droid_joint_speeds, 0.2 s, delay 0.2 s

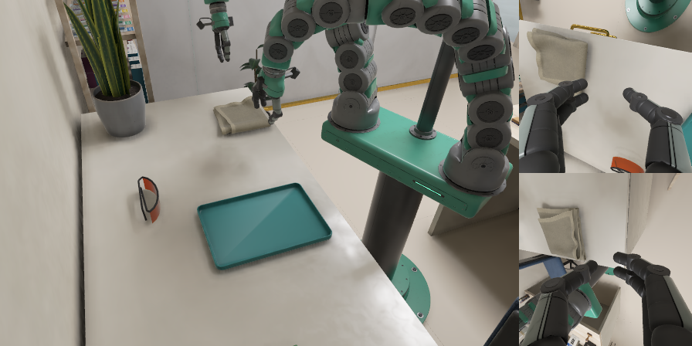R joints 70 9 1 18 15 33 41, 291 -630 128, 17 40 -90, -35 -83 -44, 22, tips 0 -20 146, 12 19 147, -12 19 146. L joints -65 8 18 17 -17 25 -56, 446 -258 127, -10 -28 -95, 24 92 -30, 50, tips 0 34 146, 12 -33 146, -12 -33 147. Camera 1120 437 692, -53 -57 -63, -73 68 0

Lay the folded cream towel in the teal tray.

[0.00, 0.00, 0.00, 0.00, 0.00, 0.00, 0.00, 0.83, 0.000, 0.000, 0.000, 0.000, 0.000, 0.000, 0.000, 0.000, 0.000, -0.16, 0.10, -0.02, -0.05, 0.17, -0.04, -0.14, 0.60, 0.000, 0.000, 0.000, 0.000, 0.000, 0.000, 0.000, 0.000, 0.000]
